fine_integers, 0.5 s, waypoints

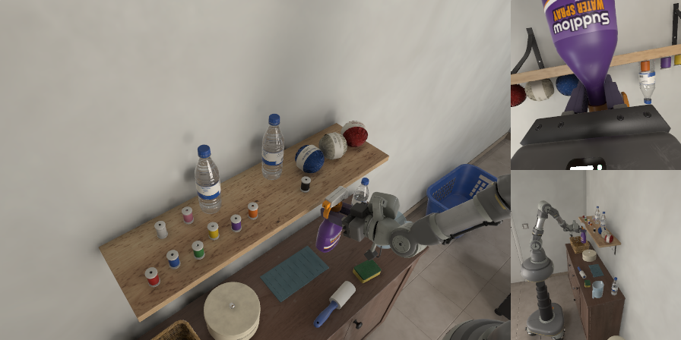R 555 150 1355, 95 12 -30, -13 99 0, 32. Camera 169 714 2111, 58 -45 -68, -62 -79 0
55533,15015,135489,-1201,18708,855,3187

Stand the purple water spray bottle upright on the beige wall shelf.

57012,22841,147280,-1863,18581,1380,0
